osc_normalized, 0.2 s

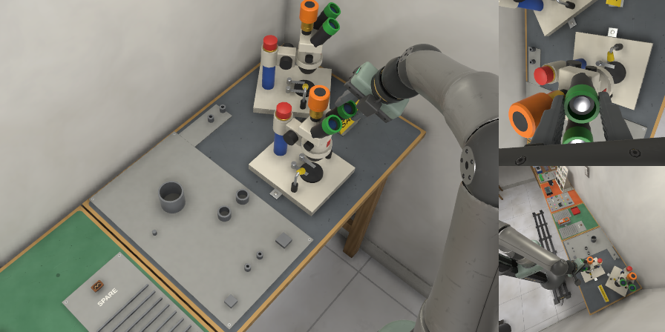R 441 -313 270, 50 0 -87, -85 -20 -49, 35. Base. Camera 113 361 1118, 37 -42 -83, -74 -67 1

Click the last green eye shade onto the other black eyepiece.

[-0.002, 0.006, 0.001, -0.003, -0.002, -0.016, 1.00, 0.000, 0.000, 0.000]
